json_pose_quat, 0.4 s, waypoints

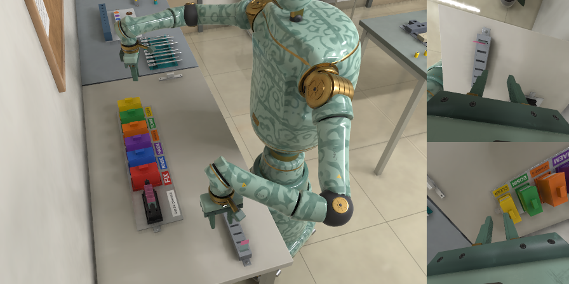R 535 -360 180, 0 0 -100, 26 97 0, 24. L 400 364 126, 0 3 -100, 100 1 0, 42. Base. Camera 591 909 1039, -21 -67 -71, -96 29 0
{"right": {"position": [0.535, -0.360, 0.180], "rotation": [0.001, -0.129, -0.992, -0.001], "gripper": 0.024}, "left": {"position": [0.400, 0.364, 0.126], "rotation": [0.012, -0.705, -0.709, -0.012], "gripper": 0.042}, "base": [0.000, 0.000, 0.000]}

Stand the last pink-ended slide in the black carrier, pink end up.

{"right": {"rotation": [0.001, -0.129, -0.992, 0.000]}, "left": {"position": [0.343, 0.420, 0.108], "rotation": [0.018, -0.705, -0.709, -0.013]}}
